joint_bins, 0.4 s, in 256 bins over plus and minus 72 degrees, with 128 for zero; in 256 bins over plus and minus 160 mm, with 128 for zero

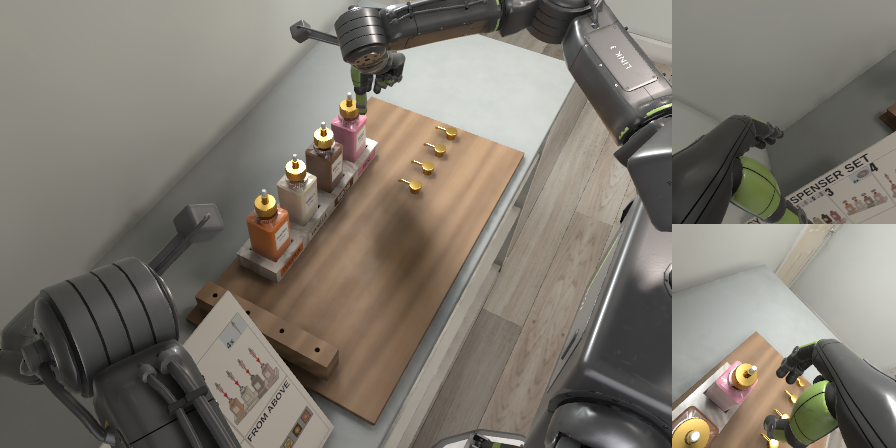R joints 109 39 -108 86 74 -105 120, 549 -310 208, 1 0 -100, 19 -98 0, 45, tips 14 17 124, 24 77 125, 7 77 125, -10 40 66, -21 39 60. L joints -12 125 36 95 112 -70 26, 467 354 411, 0 0 -100, -100 0 0, 96, tips 15 12 123, 21 -106 124, 4 -106 125, -13 -107 122, -28 -104 102. Torso joints 442. Base. Camera 158 455 920, 32 -54 -78, -86 -51 -1

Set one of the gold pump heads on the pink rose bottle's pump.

124 144 118 135 129 130 148 120 128 128 128 128 128 128 128 128 128 128 128 128 128 128 128 128 128 128 128 128 128 128 255 128 128 128 128 128 128 128 128 128 128 128 128 128 128 128 128 128 128 128
